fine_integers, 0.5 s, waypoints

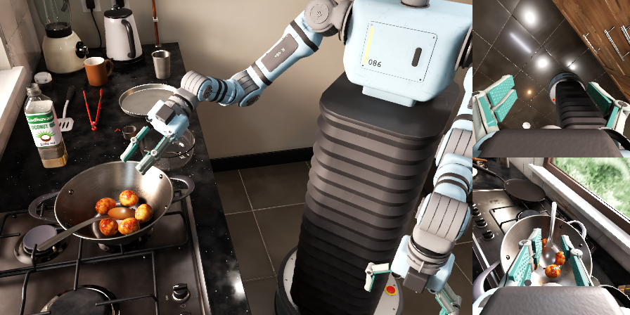R 595 -403 219, 88 -10 -46, 5 -95 31, 36. L 552 211 117, 0 0 -100, 0 -100 0, 120. Camera 1098 182 793, -67 -42 -61, -54 84 1
59454,-40329,21852,24736,2952,14803,3583,55215,21132,11661,-31412,4,9,12000

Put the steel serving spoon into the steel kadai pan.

58799,-39984,21854,22595,7267,13045,3584,55205,21123,11671,-31409,3,-6,12000
